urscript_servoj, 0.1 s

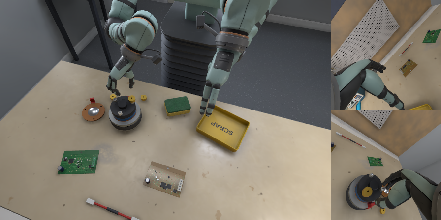R joints 42 19 -29 107 66 -157 138, 509 -149 892, 0 1 -100, 79 -61 -1, 36, tips 12 15 105, 18 64 106, 3 64 106. L joints 53 -9 6 106 43 -145 62, 548 120 1010, 0 0 -100, -100 0 0, 81, tips 13 10 103, 18 -89 104, 3 -90 105. Torso joints 242. Base. Camera 851 103 1353, -54 -17 -82, -32 95 2
servoj([0.7382, 0.3306, -0.5113, 1.8750, 1.1472, -2.7317, 2.4134]) # right
rq_move(140) # right
set_thumb([0.012, 0.015, 0.105]) # right
set_index([0.018, 0.064, 0.106]) # right
set_middle([0.003, 0.064, 0.106]) # right
servoj([0.9204, -0.1496, 0.1050, 1.8567, 0.7462, -2.5346, 1.0735]) # left
rq_move(0) # left
set_thumb([0.013, 0.010, 0.103]) # left
set_index([0.018, -0.089, 0.104]) # left
set_middle([0.003, -0.090, 0.105]) # left
set_torso([0.242])
set_base([0.000, 0.000, 0.0000])

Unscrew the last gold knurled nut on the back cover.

servoj([0.7481, 0.1260, -0.4329, 1.7490, 1.0135, -2.8616, 2.4875]) # right
rq_move(142) # right
set_thumb([0.012, 0.015, 0.104]) # right
set_index([0.018, 0.064, 0.105]) # right
servoj([0.9203, -0.1513, 0.1046, 1.8581, 0.7459, -2.5362, 1.0744]) # left
set_base([0.000, 0.000, 0.0005])
